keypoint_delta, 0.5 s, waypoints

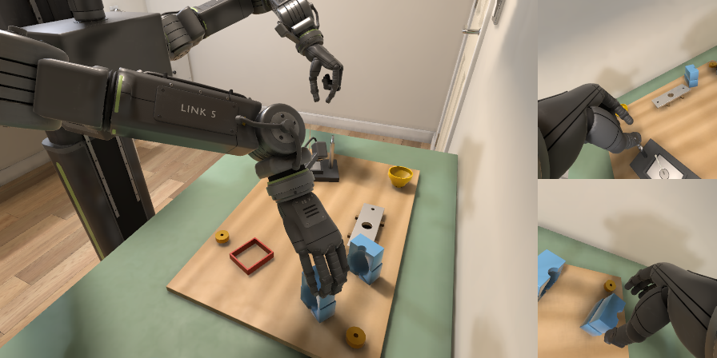R 58 372 315, 0 100 0, 51 0 -86, 63, tips 13 2 104, 18 77 105, 3 77 105, -10 78 102, -23 76 91. L 112 268 712, -13 93 -34, -87 5 48, 6, tips 13 -26 104, 13 -53 105, 5 -36 63, -8 -34 56, -18 -33 50. Base. Camera 1261, -2 57 82, 100 4 0

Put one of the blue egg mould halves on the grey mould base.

R502504498500500505504500497t500500500i500500500m500500500r500500500l499503499 L615504450538514582521517574i500500500m500500500r500499500l500500500 B500500500
